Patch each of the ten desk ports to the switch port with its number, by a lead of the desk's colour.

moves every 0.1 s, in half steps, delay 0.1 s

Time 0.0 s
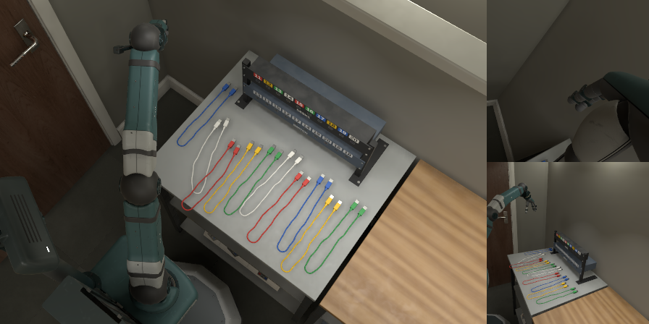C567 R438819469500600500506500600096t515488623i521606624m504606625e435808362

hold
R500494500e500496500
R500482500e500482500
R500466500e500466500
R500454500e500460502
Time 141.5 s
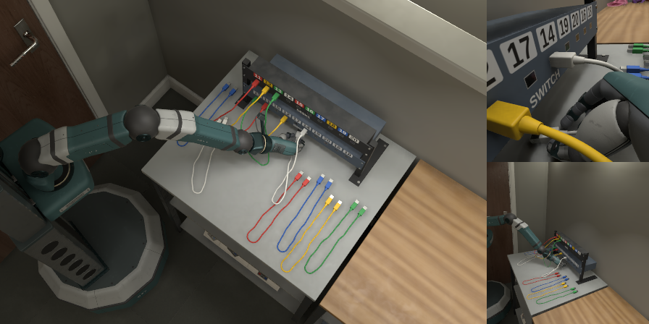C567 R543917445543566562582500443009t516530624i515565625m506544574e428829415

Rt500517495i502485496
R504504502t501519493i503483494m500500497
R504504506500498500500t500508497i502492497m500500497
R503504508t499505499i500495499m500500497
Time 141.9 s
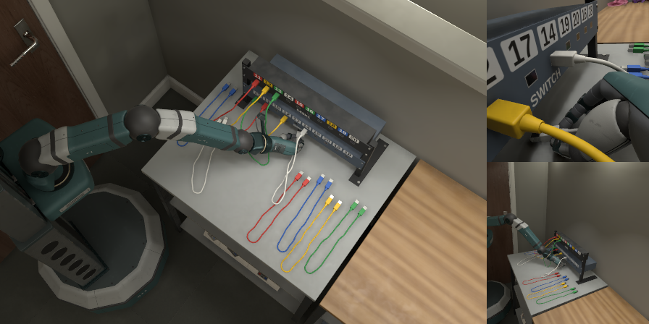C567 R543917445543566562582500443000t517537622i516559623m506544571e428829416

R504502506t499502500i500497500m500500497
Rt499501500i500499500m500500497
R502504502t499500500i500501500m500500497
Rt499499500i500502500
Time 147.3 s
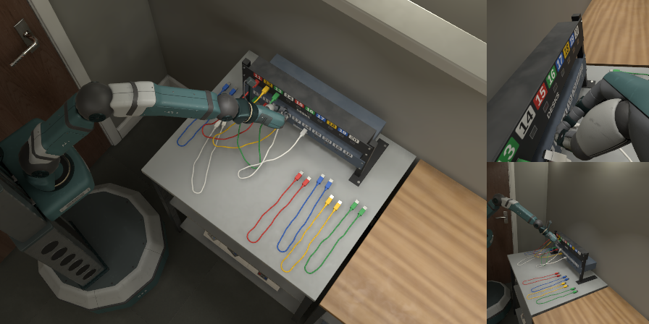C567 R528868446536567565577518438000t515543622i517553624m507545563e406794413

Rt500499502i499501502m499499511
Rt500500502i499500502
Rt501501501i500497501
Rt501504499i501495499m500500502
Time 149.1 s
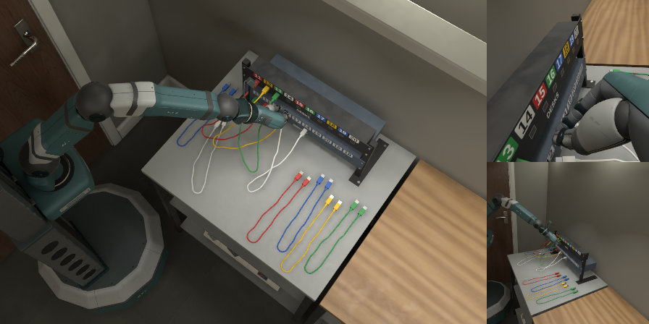C567 R528868446537567565577518438000t515542624i517554626m506544568e406794413

R494522496507502483500t500486500i498513500m500500505
R494530494508504477500m500500502
R493540491510504471500i499504500m500500501
R491546491512504469500t500499500m500500501
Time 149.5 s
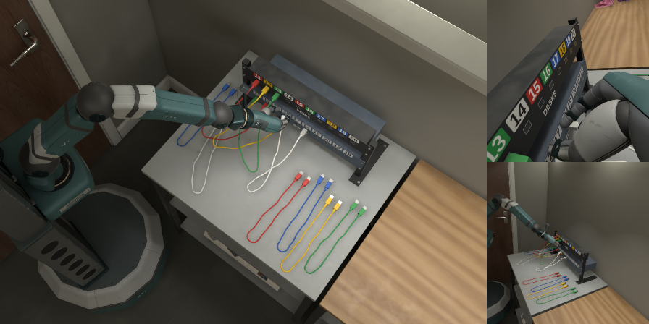C567 R527872445546558567578510438012t515528624i515566626m506544573e406794413

R492546493516504469500
R492546497518506471500
R494546502522504476500
R500544506519504481500i500499500
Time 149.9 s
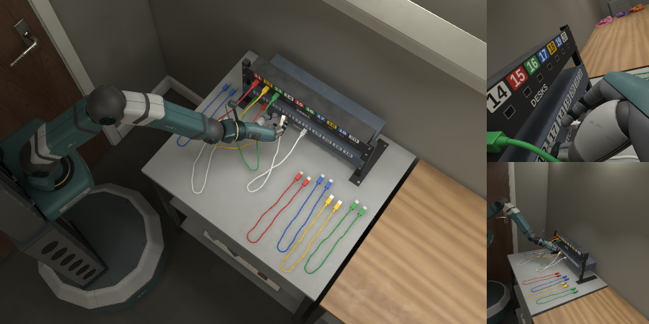C567 R526881444559540570577500436013t515527624i515567626m506544574e412800413

R507540509513502487500
R511534511507500492500t500501500
R511528509
R508518507502500500500
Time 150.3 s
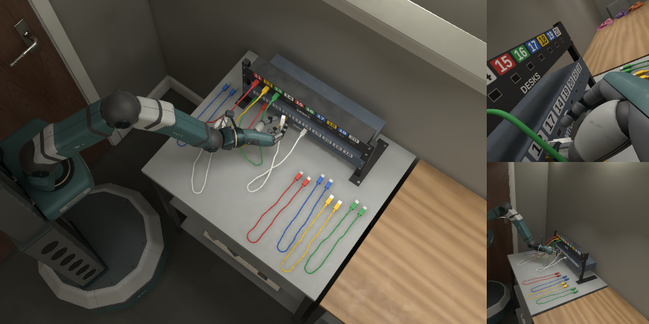C567 R527890446563526573576499435012t515528624i515566626m506544574e419811416

R506514504
R504508502500500500500
R502504500
hold
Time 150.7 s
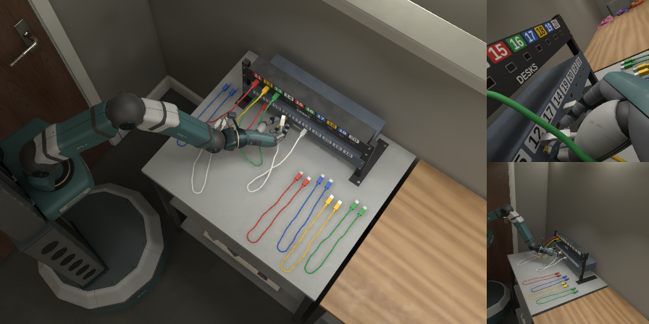C567 R528892447563526573576500435012t515528624i515566626m506544574e420812416

hold
hold
hold
hold
R498502500t500504500i500494500
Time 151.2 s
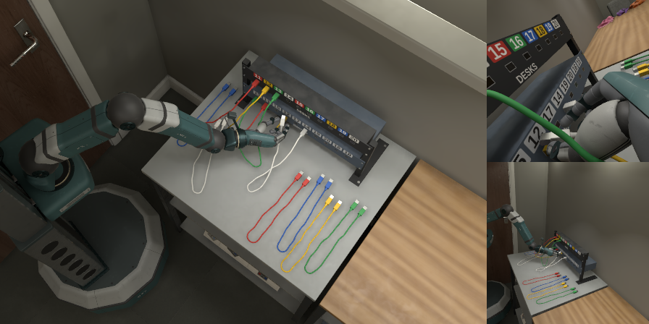C567 R528892447563526573576500435012t515528624i515566626m506544574e420812416

R498506498
Rt500504500i500494500
Rt500504500i501494500
Rt500499500i501497500
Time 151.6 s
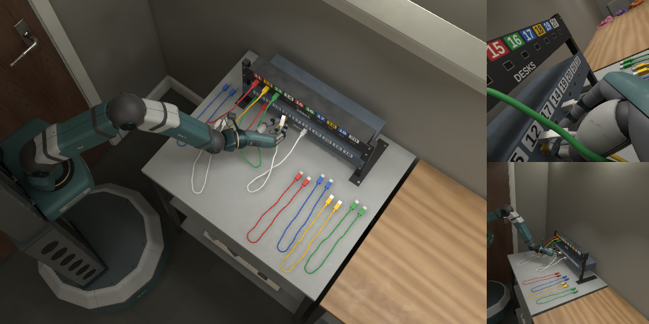C567 R528893447563526573576500435006t515532624i515561626m506544574e421813416

Rt500506498i501492497m500500499
Rt501514496i502486495m500500497
Rt502518495i503483494
Rm500500497
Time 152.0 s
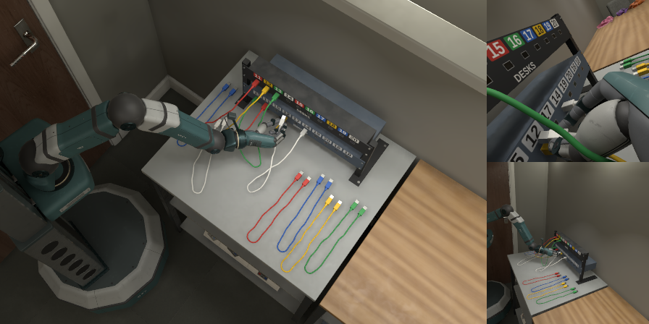C567 R528893447563526573576500435002t515533624i516557625m506544572e421813416

Rt501516495m500500497
Rm500500497
R500494498498500502500t502519494i502482493m500500497
R498484496494500504500i502481492m500500497
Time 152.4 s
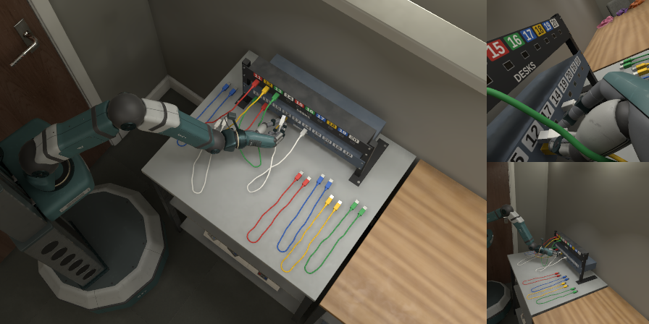C567 R528893447563526573576500435002t515533624i517557626m506544569e421813416

R497470492489500507500t502519493m500500497
R495456490485498511500t502520493m500500497
R495446488481498515500
R493438483479496516500m500501497
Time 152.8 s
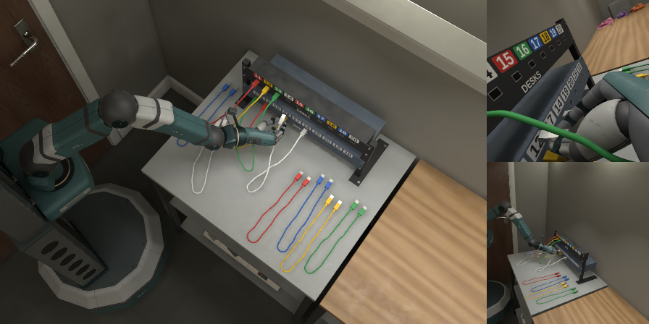C567 R527887445560536571576499436002t515533625i516557626m506544565e417806415

R495430486477496518500
R497430490476494520500
R502436496479492518500
R508452507483492513500
